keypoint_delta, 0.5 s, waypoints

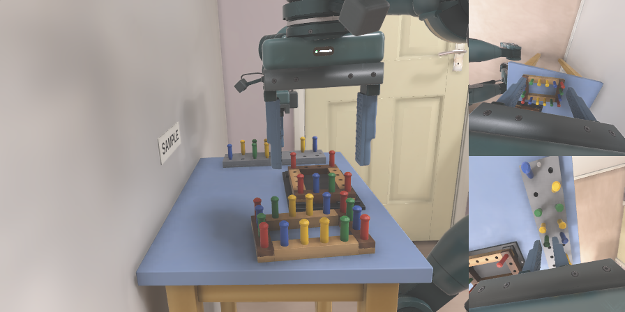R 92 204 784, 0 100 0, 7 0 100, 22. L 84 110 351, 0 100 -1, -100 0 7, 80. Base. Camera 1001, -2 29 96, 100 7 0

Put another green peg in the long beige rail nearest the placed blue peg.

R500505499502500522499500478 L500500500500500500500500500
